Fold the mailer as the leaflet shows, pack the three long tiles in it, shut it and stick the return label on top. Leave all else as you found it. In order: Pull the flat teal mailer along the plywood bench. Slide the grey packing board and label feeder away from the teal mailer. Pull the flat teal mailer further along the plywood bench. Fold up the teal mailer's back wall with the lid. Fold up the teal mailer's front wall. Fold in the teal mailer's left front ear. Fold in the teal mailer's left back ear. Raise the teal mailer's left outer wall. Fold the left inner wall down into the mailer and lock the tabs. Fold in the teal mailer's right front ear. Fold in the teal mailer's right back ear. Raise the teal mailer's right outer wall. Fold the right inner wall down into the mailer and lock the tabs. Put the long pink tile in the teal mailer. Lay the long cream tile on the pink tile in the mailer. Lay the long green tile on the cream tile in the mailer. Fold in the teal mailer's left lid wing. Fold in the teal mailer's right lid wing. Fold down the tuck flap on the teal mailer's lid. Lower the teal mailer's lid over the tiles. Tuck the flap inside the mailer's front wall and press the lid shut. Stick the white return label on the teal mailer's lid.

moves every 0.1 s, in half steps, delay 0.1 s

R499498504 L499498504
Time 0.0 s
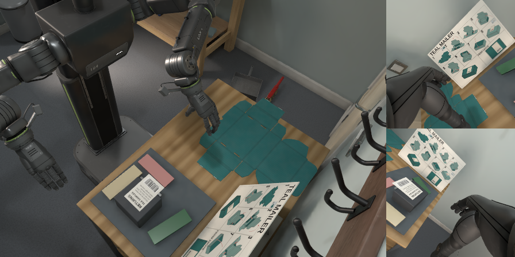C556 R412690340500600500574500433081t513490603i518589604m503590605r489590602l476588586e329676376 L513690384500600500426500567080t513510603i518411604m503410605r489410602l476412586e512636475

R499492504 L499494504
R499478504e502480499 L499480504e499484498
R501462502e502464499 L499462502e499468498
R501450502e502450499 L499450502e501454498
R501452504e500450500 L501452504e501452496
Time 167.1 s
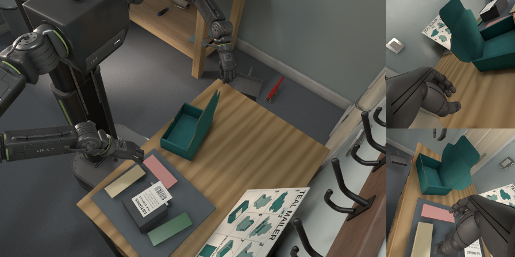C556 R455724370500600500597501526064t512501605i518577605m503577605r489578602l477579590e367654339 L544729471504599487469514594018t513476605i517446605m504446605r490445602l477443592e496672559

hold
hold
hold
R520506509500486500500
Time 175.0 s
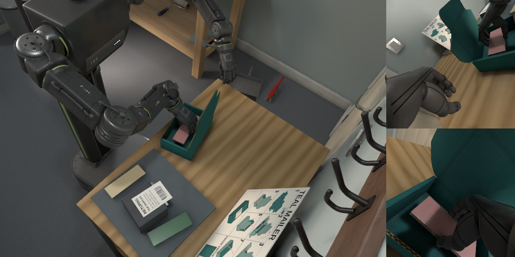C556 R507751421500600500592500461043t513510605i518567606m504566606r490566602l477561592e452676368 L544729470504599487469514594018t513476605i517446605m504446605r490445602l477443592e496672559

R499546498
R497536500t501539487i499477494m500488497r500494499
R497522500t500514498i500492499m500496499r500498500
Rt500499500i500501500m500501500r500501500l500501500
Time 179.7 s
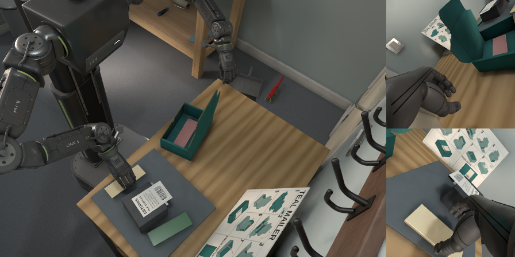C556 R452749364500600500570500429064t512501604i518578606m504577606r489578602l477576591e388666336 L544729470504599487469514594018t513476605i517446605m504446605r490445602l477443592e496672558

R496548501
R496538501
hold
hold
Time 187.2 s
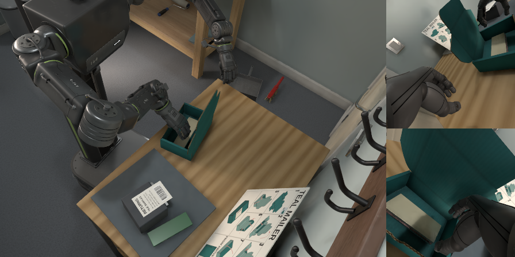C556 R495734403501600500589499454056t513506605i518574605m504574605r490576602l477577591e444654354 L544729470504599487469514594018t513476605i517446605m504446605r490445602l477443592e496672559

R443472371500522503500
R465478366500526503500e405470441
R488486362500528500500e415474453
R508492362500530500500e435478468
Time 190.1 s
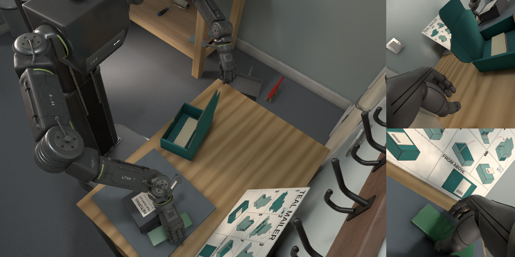C556 R498754322500600500554500416058t513504605i518575605m504575605r490576602l477577591e424665342 L544729470504599487469514594018t513476605i517446605m504446605r490445602l477443592e496672559

hold
hold
Rt500502500i500497500m500497501r500498500l500496501
Rt500508500i500492500m500492501r500492500l500490501
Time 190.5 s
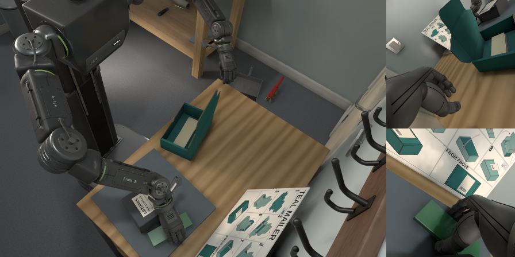C556 R498757322500600500554500416058t513504605i518575605m504575605r490576602l477577591e424667343 L544729470504599487469514594018t513476605i517446605m504446605r490445602l477443592e496672559

Rt500512500i500488500m500488500r500489500l500487500
Rt500501500i500488500m500488500r500488500l500490499
Rt500497500i500501500m500488500r500489500l500496500
Rt501510499i500497499m500500499r500499499l500501500
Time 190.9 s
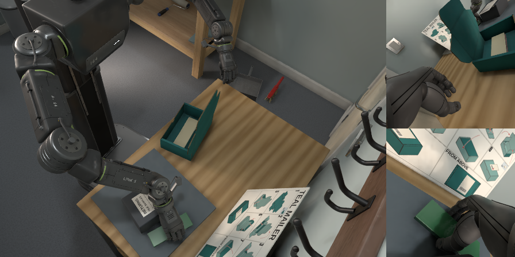C556 R498757322501600500554499416047t513506605i518566606m504566606r489565603l477563591e424667343 L544729470504599487469514594018t513476605i517446605m504446605r490445602l477443592e496672559

Rt502533493i500489497m500497498r500498499
Rt504548484i499477494m500490496r500496499
Rt504548481i499474493m500486496r501491498
Rt504548480i499471491m500483495l500499500
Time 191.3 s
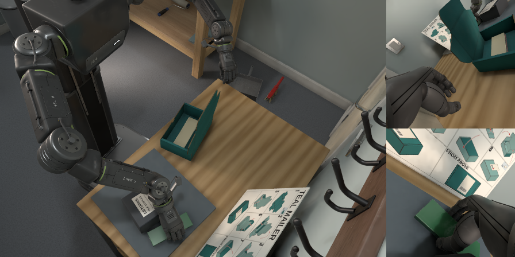C556 R498757322500600500554500416044t513510604i517567605m504567605r489566602l477564592e424667343 L543729470504599487469514594018t513476605i517446605m504446605r490445602l477443592e496672559

Ri500470492r501490498l500497500
hold
Rm501484496
hold
hold
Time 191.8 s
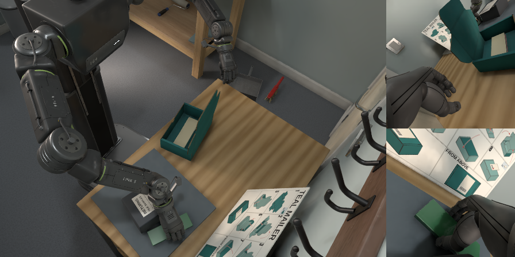C556 R498757322501600500554500416043t514510605i518566605m504566605r489565602l477562592e424667343 L543729470504599487469514594018t513476605i517446605m504446605r490445602l477443592e496672559

R500486500
R500468497
R502430496e490458488
R501394494e480436482
R502366496e471424480
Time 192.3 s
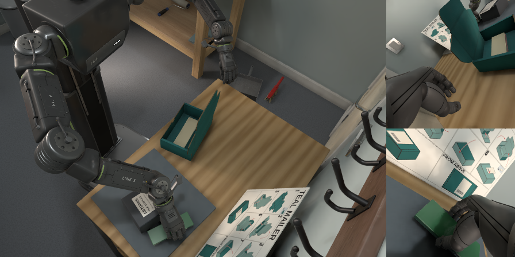C556 R498749322501600500554499416043t514510605i518566605m504565605r489564602l477561592e422662341 L544729470504599487469514594018t513476605i517446605m504446605r490445602l477443592e496672559

R498358504500498500500e466424481
R490378534501490502500t502549479e462432485 Le502502499
R480406571501484502500e461446488
R470446605501478502500e470466491
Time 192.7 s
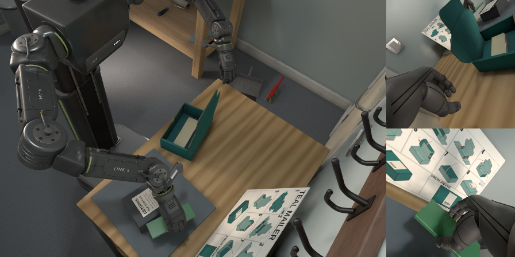C556 R497730325501600500557500418043t514510605i518566605m504565605r489565602l477561592e416651338 L544729470504599487469514594018t513476605i517446605m504446605r490445602l477443592e496672559

R464474626500474500500e474482493
R460494637500472500500e483492496
R461504641500470500500e497498500
R459508642500470500500
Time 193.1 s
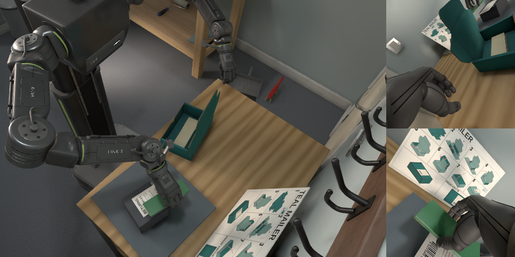C556 R492727345501600499568499426043t513510605i518566605m504565605r489565602l477561592e413649337 L543729470504599487469514594018t513476605i517446605m504446605r490445602l477443592e496672559

R460508644501470502500
R458510644501470502500
R460510644501470502500
R469512645501470502500e558514520
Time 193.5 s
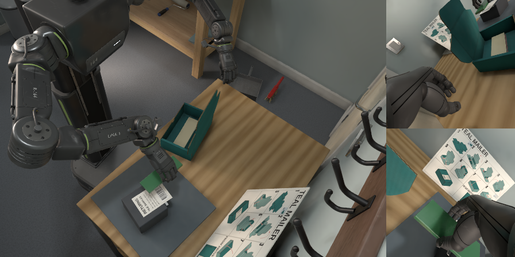C556 R487729367500600499578499438043t513510605i518566605m504565605r489565602l477561592e415650338 L544729470504599487469514594018t513476605i517446605m504446605r490445602l477443592e496672559

R484512645503472500500e575518529
R510516642502476499500e598522544 Le500504497
R533520638502480499500e610528555
R551520634500482500500e617534570
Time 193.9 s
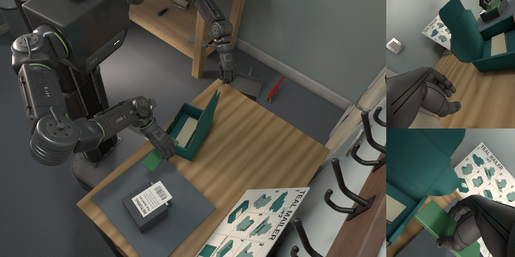C556 R487731388500600500586499449043t513510605i518566605m504565605r489565602l477561592e429654344 L544729470504599487469514594018t513476605i517446605m504446605r490445602l477443592e496672559

R560522629500484500500e613532578
R563522630500484500500e613524593
R566524627502484499500e608512603
R569528625502488499500e599516608
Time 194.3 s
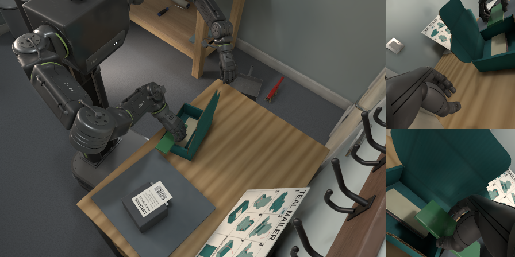C556 R497735408500600499590500456043t513510605i518566605m504565605r489565602l477561592e447658357 L544729470504599487469514594018t513476605i517446605m504446605r490445602l477443592e496672559

R568532615502492499500e582524603
R550524583
R531512547502498499500
hold
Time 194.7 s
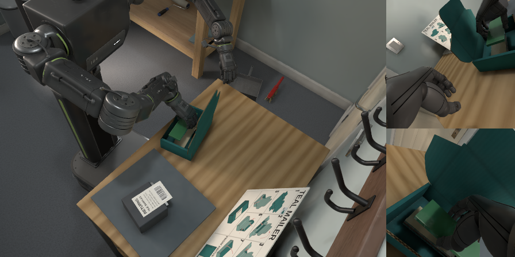C556 R506740423500600500592500460043t513510605i518566605m504565605r489565602l477561592e457661370 L544729471504599487469514594018t513476605i517446605m504446605r490445602l477443592e496672559

hold
hold
hold
R502524496500498500500
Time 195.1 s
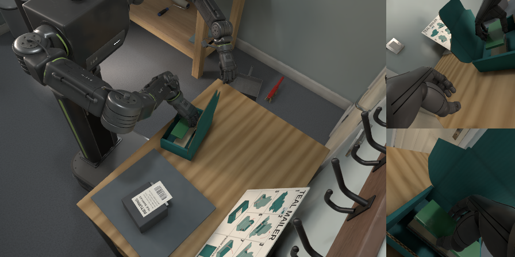C556 R507740424500600500592500460043t513510605i518566605m504565605r489565602l477561592e458661371 L544729470504599487469514594018t513476605i517446605m504446605r490445602l477443592e496672559

R505548493500496500500
R505564493500494500500
R503562495e500540513
R500552497e501532514
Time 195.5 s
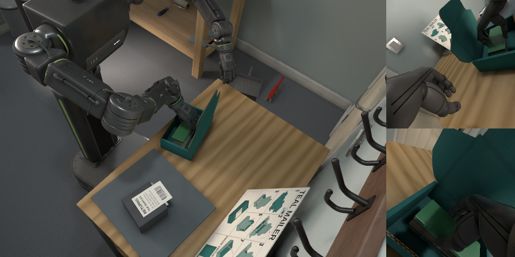C556 R508748423500600500593500462043t513510605i518566605m504565605r489565602l477561592e457666372 L544729470504599487469514594018t513476605i517446605m504446605r490445602l477443592e496672559

R497540500t500539488i499478495m500489498r501494499e502524512
R497524500t499514498i500492499m500496499r500498500
Rt500499500i500501500m500501500r500501500l500501500
Rt501499500i500501500r500501500l500502500
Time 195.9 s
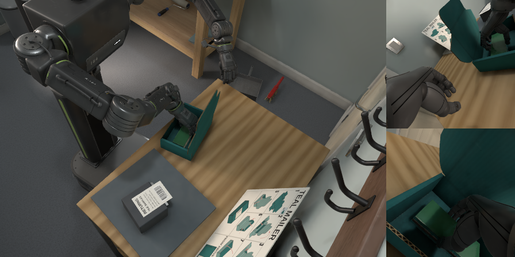C556 R508753423500600500593500462046t512508605i518566605m504566605r489566602l477562592e457669373 L544729470504599487469514594018t513476605i517446605m504446605r490445602l477443592e496672559

Rt501499500i500502500m500502500r500502500l500503500
Rt500499500i500502500m500502500r500502500l500503500
R497500500t500496499i500506500m500506500r500505500l500507500
Rt500492499i500510500m500510500r500510500l500513499
Rt500495500i500508500m500508500r500508500
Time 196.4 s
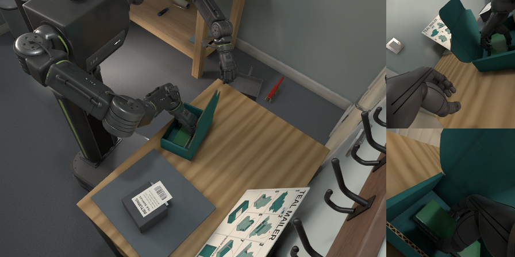C556 R508754423500600500593500462054t513504604i518572606m504571605r489570602l477568592e457670373 L544729470504599487469514594018t513476605i517446605m504446605r490445602l477443592e496672559

Rt499499501i500503500m500503500
Ri500499500
Rt500502500
Rt500502500
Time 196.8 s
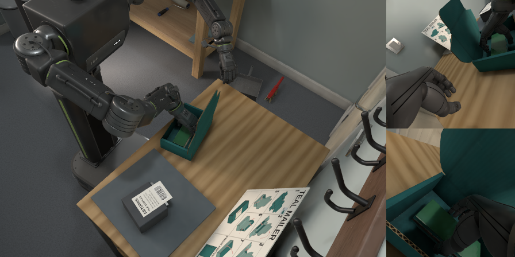C556 R508754423500600500593500462061t513503605i518576606m504576605r489576602l477577591e457670373 L544729470504599487469514594018t513476605i517446605m504446605r490445602l477443592e496672559

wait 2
R497476500 L491498492493502498500t500502500i500498500m500497500r500498500l500498500
R496456498500498500500t500502500i500498500m500497500r500498500l499494501 L484500484486502496500t500508500i500492500m500492500r500492500l500492500
R496456495499486498500t500507500i500493500m500492500r500492500l499489501e490476475 L478500477482504494500t500508500i500492500m500492500r500492500l500492500
R494474492497472500500t500511500i500489500m500488500r500489500l500486501e481492467 L476500473479504494500m500494500r500494500
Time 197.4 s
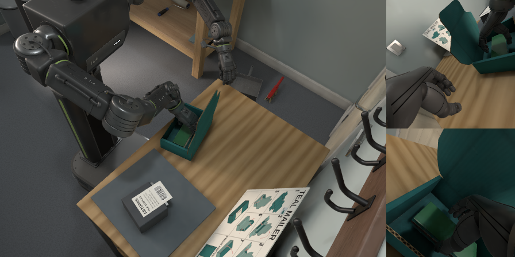C556 R508749423500600500593500464056t513505605i518574606m504573605r489574602l477571592e457667372 L542730469506598482470519593030t512482605i517440605m503439605r489439602l477437592e495672559

R492490491497460500500t500511500i500489500m500488500r500489500l500490500e472510463 L477500472479504494500t500503500
R491498489497456500500t500510500i500489500r500490500l500496500e468516461 L477500472479504494500
R491500486497454500500t500503500i500494500m500495500r500495500l500498500 L477500472479504494500
R491502486499452498500t500503500i500496500m500497500r500496500 L479500471479504494500
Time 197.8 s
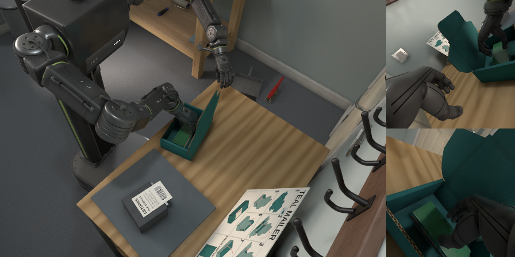C556 R507748421500600498599500485032t513517605i518560606m504561605r489561602l477562592e453668366 L539730464508595471473530591035t512484605i517437605m503437606r489437602l477435592e494673559

R490502488499452498500t500501500m500499500 L483500470479506494500
R491502489497452500500t501512498i500493499m500497499 L489500468479504494500
R491502489497452500500t500502500i500499500m500499500 L504500463479504494500
R493502488497452500500t500501500i500501500e493470485 L517500460483502496500
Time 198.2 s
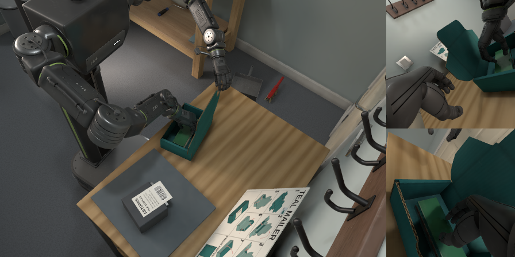C556 R506748420501600497599499511021t513523604i518556605m504558605r489559602l477561592e450666362 L538730459510591460476541588035t512484605i517437605m503437606r489437602l477435592e493678558

R490504488497452500500e495468488 L532500461489502496500
R491502486497452500500e498466491 L539498460
R490502488497452500500t500499500e502464496 L523498458
R493502488499456498500 L499496457
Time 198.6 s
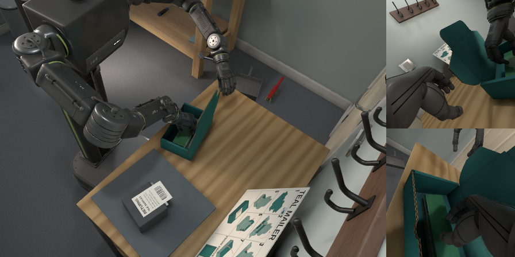C556 R505749418502600496593500536026t513520605i518559606m504559605r489559602l477561592e449661360 L543730452511589456478545586035t512484605i517437605m503437606r489437602l477435592e495687553

R494512492500468500500 L474494465
R493520495 L458492477
R495520497 L450496492
L443500503
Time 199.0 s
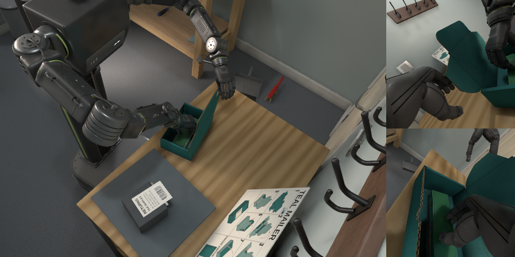C556 R505751417503600496587499549026t513520604i518559605m504559605r489559602l477561592e449659360 L539729448512589456478546586035t512484605i517437605m503437606r489437602l477435592e495687552

L441504504
L440504500i501499500
L440502490500498500500
L441500479500492500500
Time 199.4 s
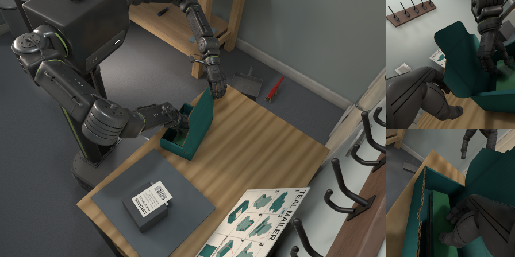C556 R505751417503600496587499549026t513520604i517559605m504559605r489559602l477561592e449659360 L530730449512589456477546586035t512485605i517437605m503437606r489437602l477435592e493686555

L448496465500484500500
L459492456500478500500
L470488447500470500500
L480488444500466500500
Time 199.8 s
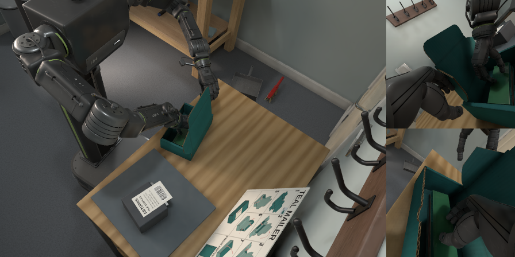C556 R505751417503600496587499549027t513520604i517559605m504559605r489559602l477561592e449659360 L523730443515589457469545584034t512485605i517439605m503437606r489437602l477435592e484700551

R496512498 L486490439500464500500i502496500
Rt500500501 L489494439500466500500
L492496437500468500500i501497500
L493498438502472499500
